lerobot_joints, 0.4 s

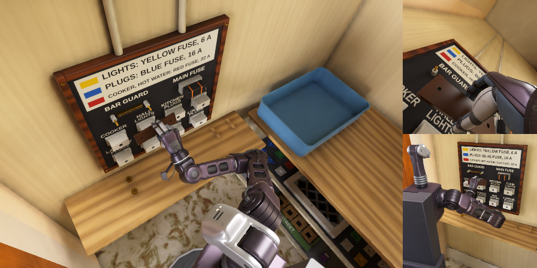R joints 28 52 -47 133 118 70 -97, 503 -196 1158, 97 -21 -10, 10 2 99, 43, tips 12 -5 104, 19 50 106, 4 51 105, -9 36 47, -18 35 43. Torso joints 700. Base. Camera 95 136 1906, 31 -46 -83, -76 -65 8
{"j1.pos": 27.8, "j2.pos": 51.6, "j3.pos": -47.4, "j4.pos": 133.5, "j5.pos": 117.9, "j6.pos": 69.6, "j7.pos": -97.1, "grip.pos": 53, "thumb_x.pos": 12.2, "thumb_y.pos": -5.5, "thumb_z.pos": 104.3, "index_x.pos": 18.7, "index_y.pos": 49.7, "index_z.pos": 105.5, "middle_x.pos": 4.4, "middle_y.pos": 50.6, "middle_z.pos": 105.3, "ring_x.pos": -8.8, "ring_y.pos": 35.7, "ring_z.pos": 47.2, "little_x.pos": -18.4, "little_y.pos": 35.1, "little_z.pos": 42.8, "t1.pos": 700.2, "forward.pos": 0.0, "left.pos": 0.0, "turn_left.pos": 0.0}

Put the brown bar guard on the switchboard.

{"j1.pos": 34.9, "j2.pos": 37.0, "j3.pos": -49.0, "j4.pos": 122.4, "j5.pos": 106.2, "j6.pos": 67.4, "j7.pos": -98.4, "grip.pos": 35, "thumb_x.pos": 11.2, "thumb_y.pos": 21.5, "thumb_z.pos": 106.3, "index_x.pos": 17.1, "index_y.pos": 35.6, "index_z.pos": 99.7, "middle_x.pos": 4.0, "middle_y.pos": 38.8, "middle_z.pos": 98.8, "ring_x.pos": -9.0, "ring_y.pos": 36.0, "ring_z.pos": 47.2, "little_x.pos": -18.1, "little_y.pos": 35.1, "little_z.pos": 42.8, "t1.pos": 700.7, "forward.pos": 0.1, "left.pos": 0.0, "turn_left.pos": 0.0}
